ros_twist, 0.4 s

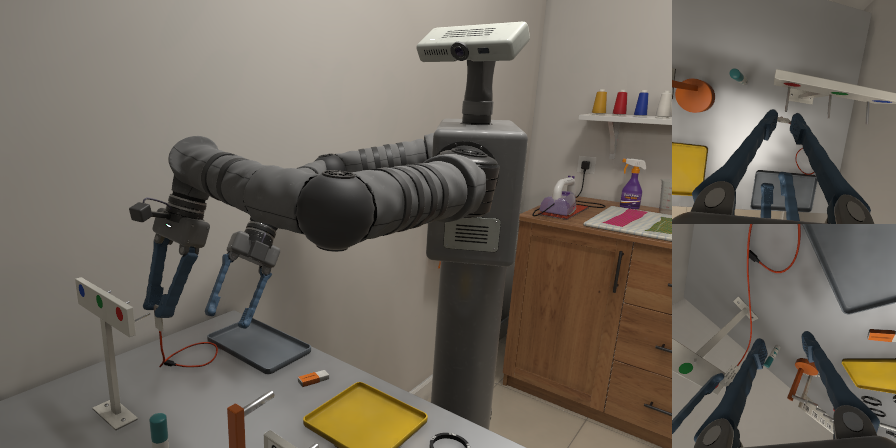R 473 323 140, 17 58 -80, -74 -45 -49, 56. L 531 466 215, 20 28 -94, 88 -46 5, 21. Camera 49 1190 593, 22 -94 -27, -97 -24 1

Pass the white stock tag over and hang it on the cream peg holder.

right_twist: {linear: {x: 0.000, y: 0.000, z: 0.000}, angular: {x: 0.00, y: 0.00, z: 0.00}}
right_gripper: {position: 0.056}
left_twist: {linear: {x: 0.021, y: 0.037, z: -0.008}, angular: {x: 0.00, y: 0.00, z: 0.00}}
left_gripper: {position: 0.000}
